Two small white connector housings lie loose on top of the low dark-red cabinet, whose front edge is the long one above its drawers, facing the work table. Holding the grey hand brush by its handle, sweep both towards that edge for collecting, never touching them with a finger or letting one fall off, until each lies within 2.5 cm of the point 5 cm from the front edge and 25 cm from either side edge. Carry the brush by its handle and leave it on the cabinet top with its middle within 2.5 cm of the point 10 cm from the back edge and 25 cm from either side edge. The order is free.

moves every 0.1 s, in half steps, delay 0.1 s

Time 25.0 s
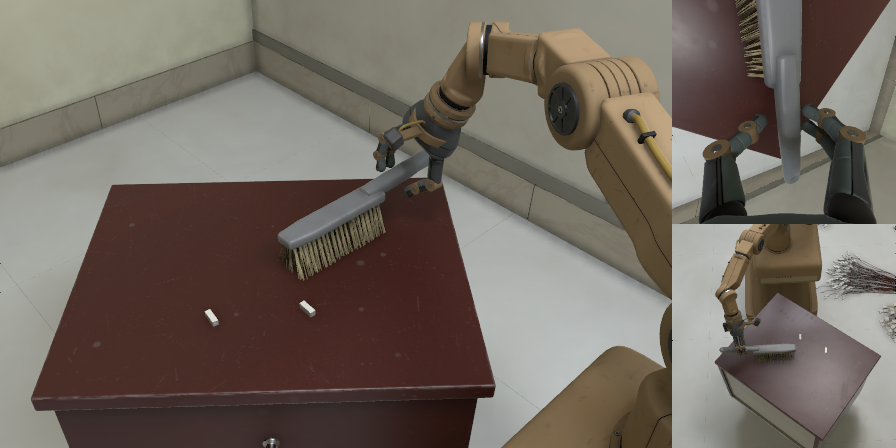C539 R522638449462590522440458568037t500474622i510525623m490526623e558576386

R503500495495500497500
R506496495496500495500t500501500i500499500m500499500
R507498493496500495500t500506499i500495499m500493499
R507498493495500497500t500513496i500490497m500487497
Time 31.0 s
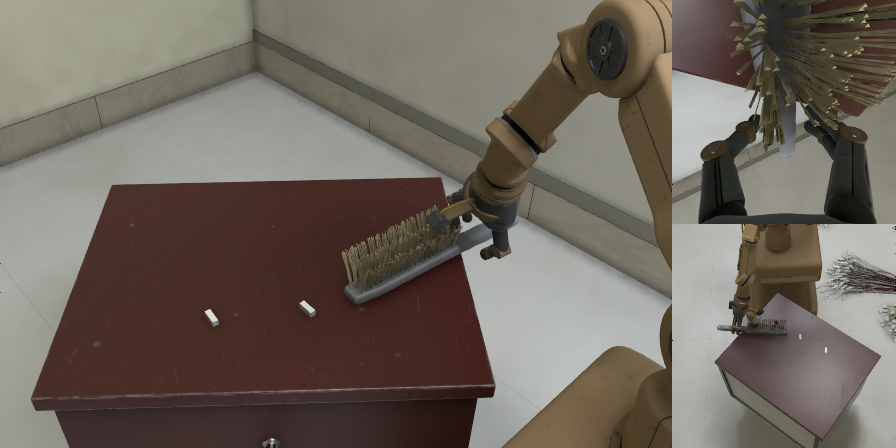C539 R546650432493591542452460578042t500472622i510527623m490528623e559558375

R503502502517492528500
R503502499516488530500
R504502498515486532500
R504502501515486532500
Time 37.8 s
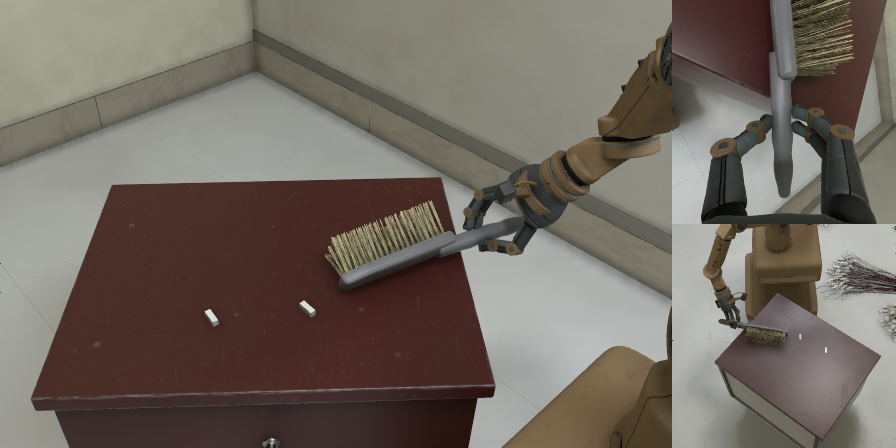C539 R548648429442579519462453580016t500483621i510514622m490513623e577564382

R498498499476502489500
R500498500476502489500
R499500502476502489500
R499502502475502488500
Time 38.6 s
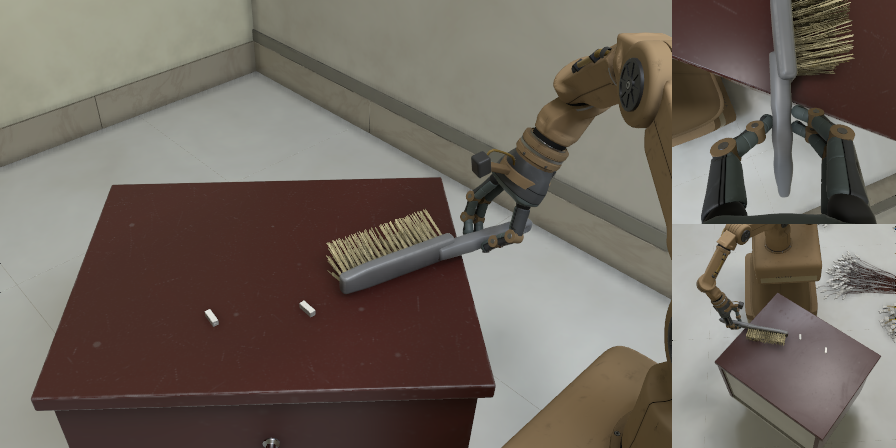C539 R548648429457590490460490591016t500483621i510514622m490513623e572572386

R500500500498500499500
hold
hold
Rt500516493i500488495m500485494
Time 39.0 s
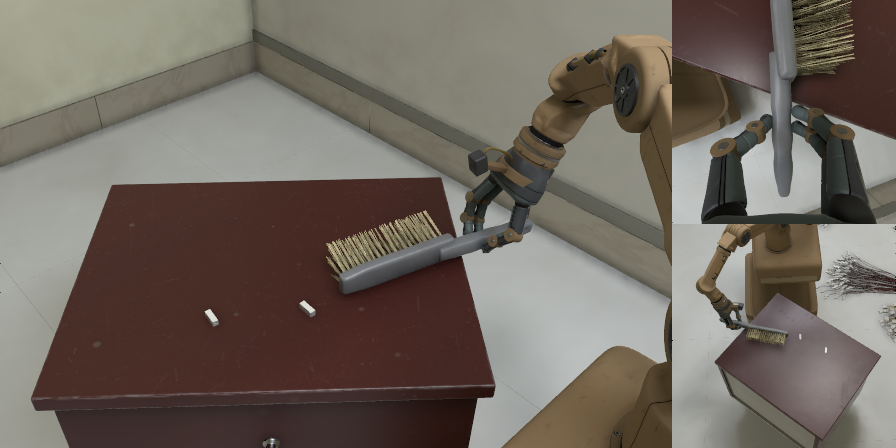C539 R548648429458590489460493591016t500483621i510514622m490513623e572574387

Rt500506498i500496498m500495498
Rt500499500i500501500m500501500
Rt500499500i500501500m500501500
Rt500499500i500502500m500502500
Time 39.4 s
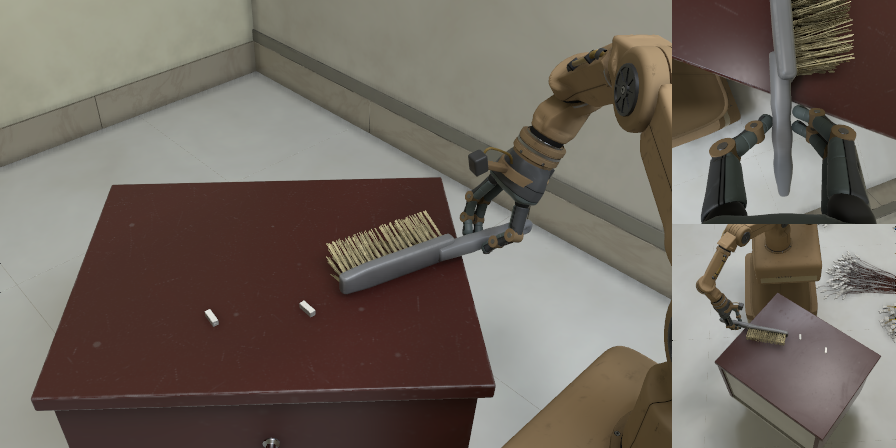C539 R548648429458590489460493591019t500481621i510516622m490515623e572574387

Rt500498500i500502500m500502500
Rt500495500i500506500m500506500
Rt500494501m500507500
Rt500496501i500505501
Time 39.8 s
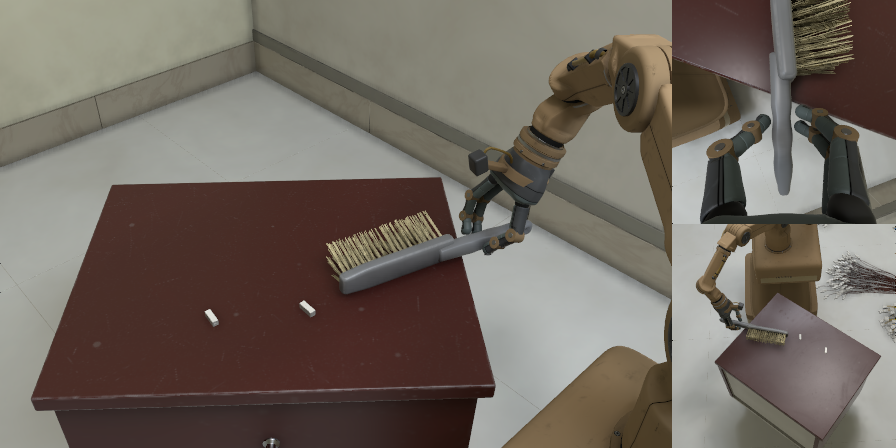C539 R548648429458590489460493591026t500478622i510519622m490518623e572574387

Rt500499501
R502502501499500502500t500498500i500504501m500504500
R502502501500500507500t500497500i500504500m500504500
R502500501502498516500m500504500
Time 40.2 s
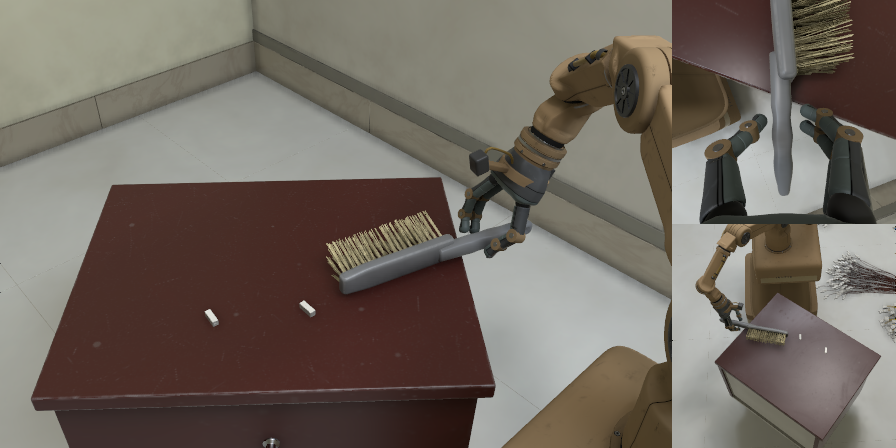C539 R548648429457590489460492591034t500475622i510524623m490524623e572574387

R500500500504496527500
R503502499506496533500
R503504499511496534500i500501500
R503504499514494533500
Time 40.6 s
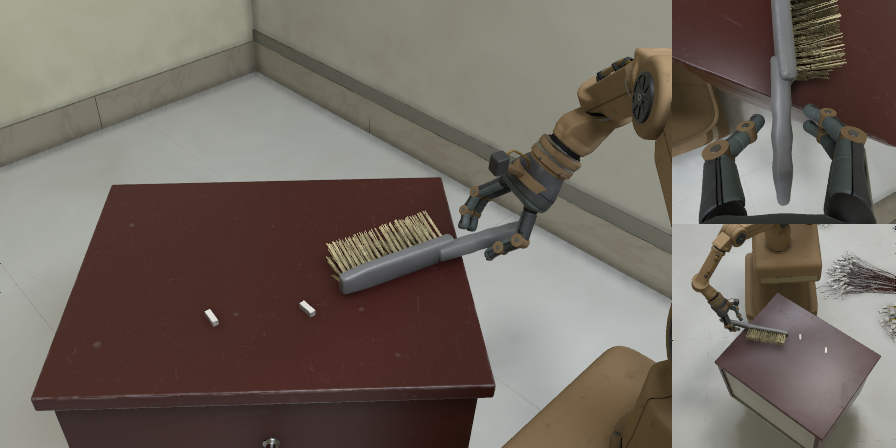C539 R548648429440580490460481590039t500473622i510526623m490527623e577576388

R501502498516492533500
R501502498519492530500
R501504498523492527500
R500504500525492527500
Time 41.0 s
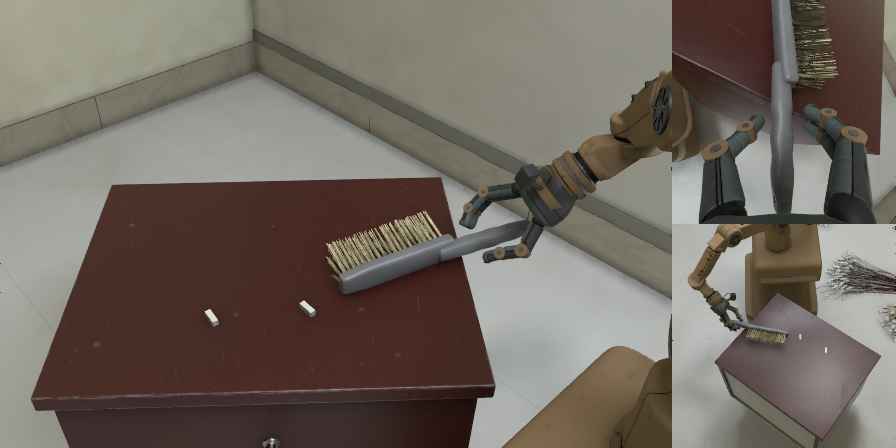C539 R548648428423564496462460583040t500473622i510527623m490527623e582580388

R500502500526494525500
R501502498529494522500
R501502498530494520500
R501504498531496519500
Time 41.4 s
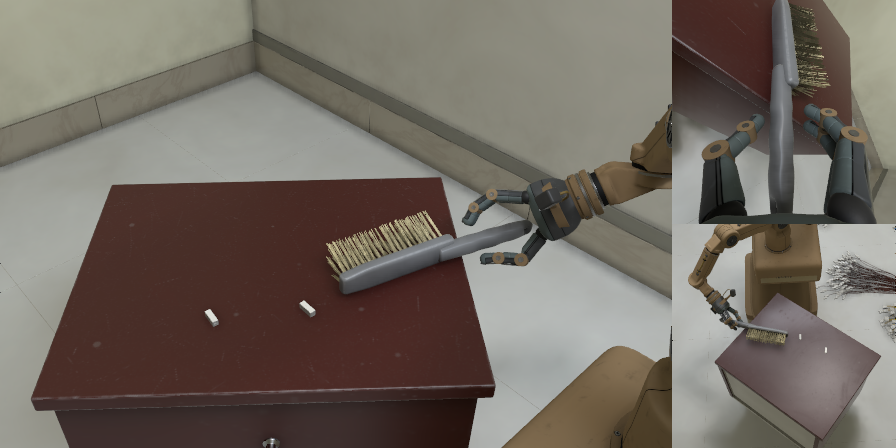C539 R548649428413549504468437571040t500473622i510527623m490527623e587584388

R501504498532498517500
R498502499533500515500
R498502499534500514500
R499502497534502514500
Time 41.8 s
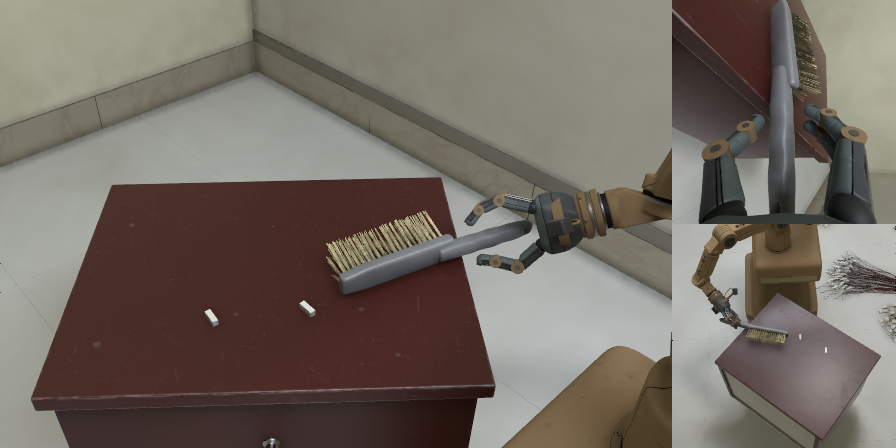C539 R548649428407536513476418552040t500473622i510527623m490527623e589588388

R499502497534504514500
R498504499534508511500
R498504499534510511500
R499502497532512510500
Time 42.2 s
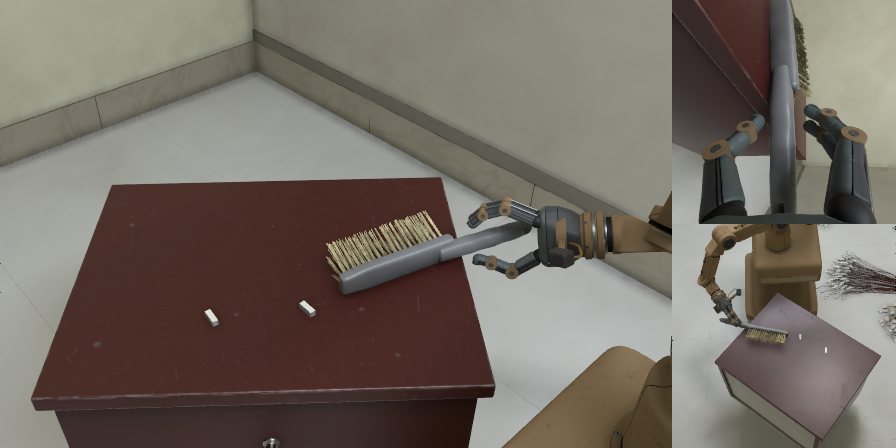C539 R548649428406522525486406530040t500473622i510527623m490527623e592591388

R498502496529516510500
R497502498529522510500
R497504498526526508500
R495504497522528507500
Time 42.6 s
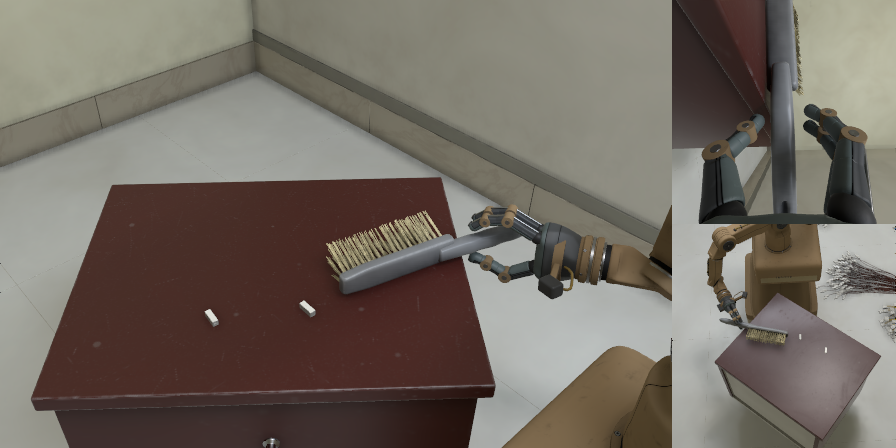C539 R547649428409507541496400509040t500473622i510527623m490527623e593595388

R493502496517530507500
R493502496514530507500
R495502497510526507500
R497502498507518504500
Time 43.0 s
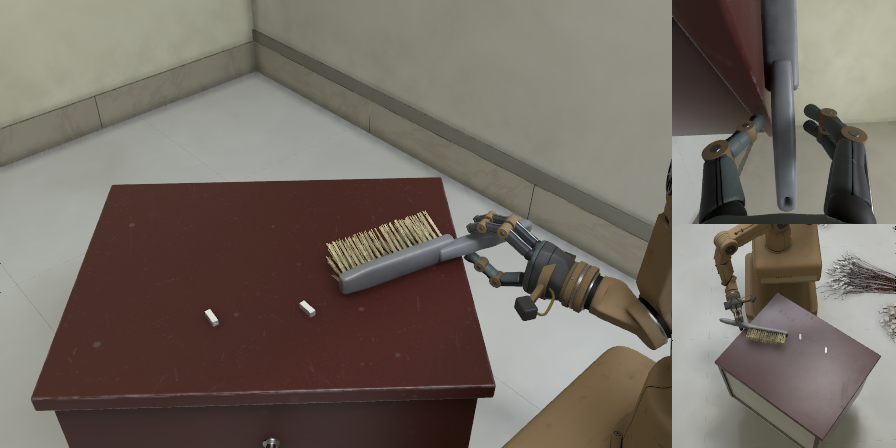C539 R546650427421496561502400496040t500473622i510527623m490527623e590598388

R498500499503510502500
hold
hold
hold
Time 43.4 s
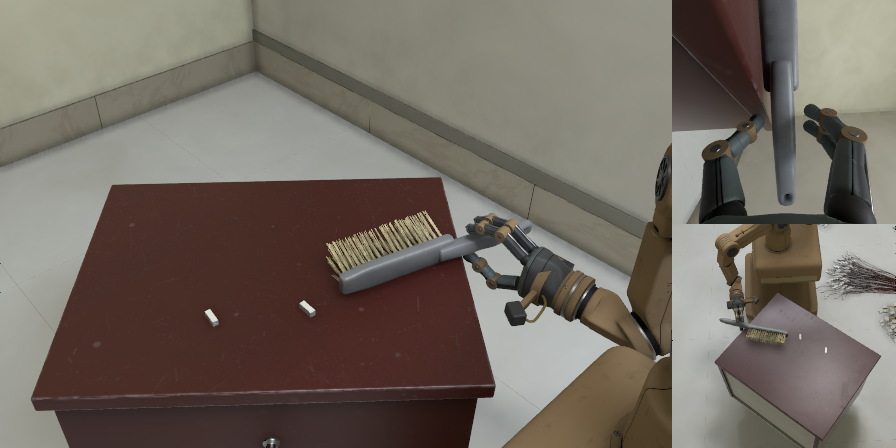C539 R546649427425494566503400494040t500473622i510527623m490527623e588600389

R500502500t500502500i500499500m500498500
Rt500506499i500496499m500495499
R500500500t500502500i500498500m500498500
Rt500505500i500495500m500495500
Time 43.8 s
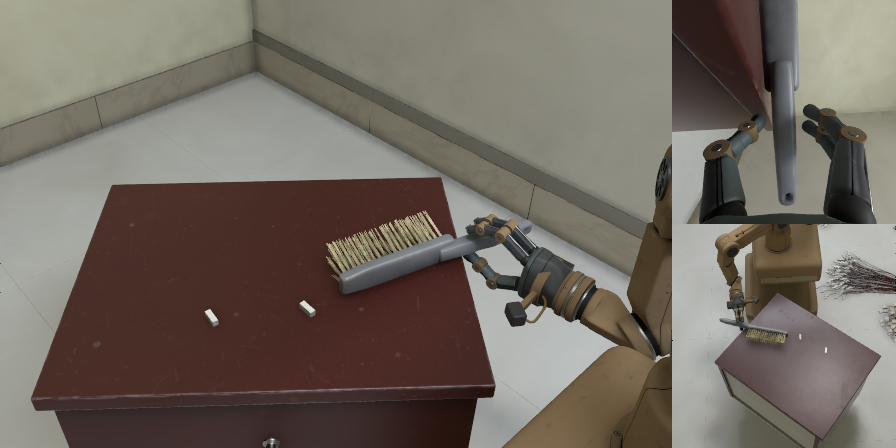C539 R546650427425494566503400494035t500476622i510525623m490524623e588600389

R500500500t500504500m500496500
Rt500505500i500496500m500495500
Rt500505500i500495500m500495500
Rt500505500m500495500
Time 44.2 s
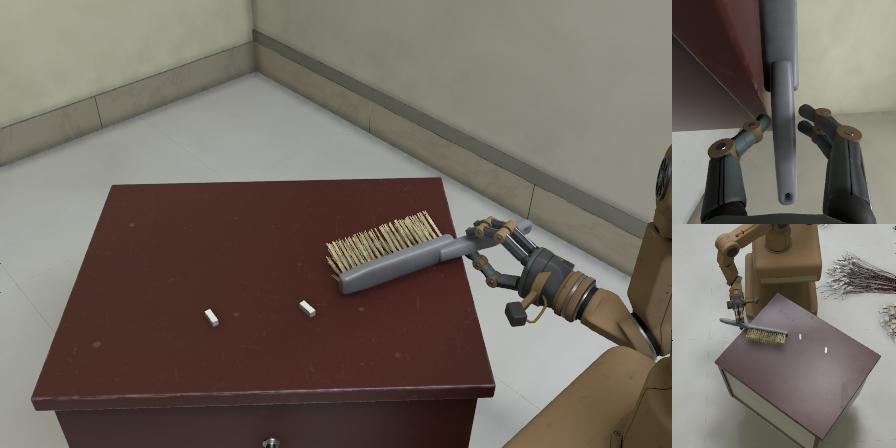C539 R546650427425494566503400494026t500480622i510521623m490520623e589600389

Rt500505500i500496500m500495500
Rt500499500i500496500m500495500
Rt500499500i500496500m500495500
Ri500495500m500500499
